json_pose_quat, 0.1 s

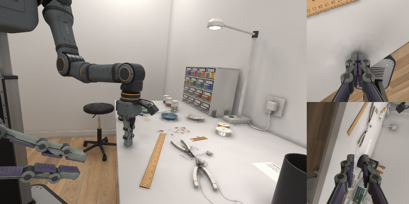R 609 -72 117, 40 80 -44, 5 46 89, 14. L 511 193 19, -2 0 -100, 8 -100 0, 0. Camera 822 -194 272, -48 85 -22, 86 51 7
{"right": {"position": [0.609, -0.072, 0.117], "rotation": [0.162, 0.128, 0.839, 0.504], "gripper": 0.014}, "left": {"position": [0.511, 0.193, 0.019], "rotation": [0.000, 0.999, 0.040, -0.009], "gripper": 0.000}}

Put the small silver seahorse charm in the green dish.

{"left": {"position": [0.512, 0.193, 0.024], "rotation": [0.000, 0.999, 0.040, -0.003]}}
